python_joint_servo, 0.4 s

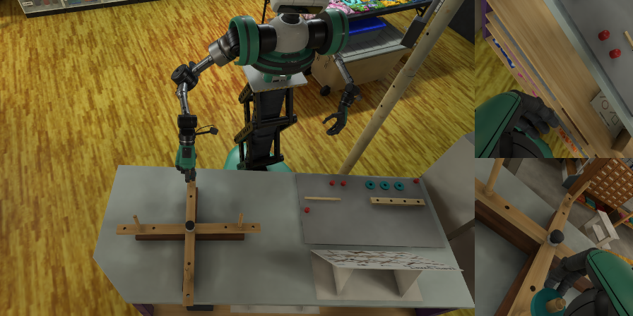R joints -19 48 29 108 45 -68 12, 399 -511 1022, -1 -1 -100, 96 -27 0, 37, tips 16 20 124, 25 72 125, 5 73 125, -10 43 56, -22 42 51. L joints -53 25 21 132 65 -56 61, 238 217 946, 12 -90 -41, -59 -40 70, 52, tips 15 -13 124, 21 -80 125, 4 -81 125, -12 -80 121, -27 -83 110. Torso joints 411. Base. Camera 1087 -604 2077, -55 23 -80, 28 96 8
right.servo_j([-0.328, 0.839, 0.505, 1.891, 0.792, -1.192, 0.202])
right.gripper.move(0.037)
right.move_thumb(0.016, 0.020, 0.124)
right.move_index(0.025, 0.072, 0.125)
right.move_middle(0.005, 0.073, 0.125)
right.move_ring(-0.010, 0.043, 0.056)
right.move_little(-0.022, 0.042, 0.051)
left.servo_j([-0.925, 0.433, 0.358, 2.305, 1.140, -0.970, 1.071])
left.gripper.move(0.052)
left.move_thumb(0.015, -0.013, 0.124)
left.move_index(0.021, -0.080, 0.125)
left.move_middle(0.004, -0.081, 0.125)
left.move_ring(-0.012, -0.080, 0.121)
left.move_little(-0.027, -0.083, 0.110)
torso.move(0.411)
base.move(0.000, 0.000, 0.000)

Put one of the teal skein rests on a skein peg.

right.servo_j([-0.234, 0.862, 0.328, 1.969, 0.688, -1.231, 0.383])
right.gripper.move(0.022)
right.move_thumb(0.016, 0.031, 0.122)
right.move_index(0.024, 0.066, 0.124)
right.move_middle(0.005, 0.066, 0.123)
right.move_ring(-0.011, 0.043, 0.056)
right.move_little(-0.022, 0.042, 0.050)
left.servo_j([-0.925, 0.434, 0.360, 2.308, 1.140, -0.972, 1.073])
left.move_middle(0.004, -0.082, 0.125)
left.move_ring(-0.012, -0.080, 0.122)
left.move_little(-0.027, -0.082, 0.109)
torso.move(0.410)
